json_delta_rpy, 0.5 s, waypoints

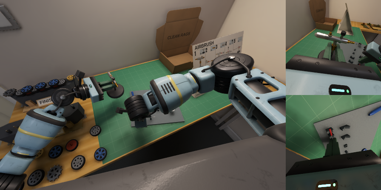R 435 -66 833, 29 -15 -94, 95 -9 31, 0. L 573 48 970, 41 -89 -21, -91 -38 -14, 13. Base. Head -11 50. Camera 173 -15 1343, 62 -13 -77, -20 -98 0

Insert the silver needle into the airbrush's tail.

{"right": {"position": {"x": -0.3, "y": 0.1, "z": 11.7}, "rotation": {"roll": 1.6, "pitch": -0.5, "yaw": -4.1}}, "left": {"position": {"x": -1.2, "y": -0.8, "z": 2.1}, "rotation": {"roll": -0.3, "pitch": 0.1, "yaw": 0.0}, "grip": 0.00}, "base": {"forward": 0.2, "left": -0.2, "turn_left": 0.0}, "head": {"pan": 0.1, "tilt": 0.0}}
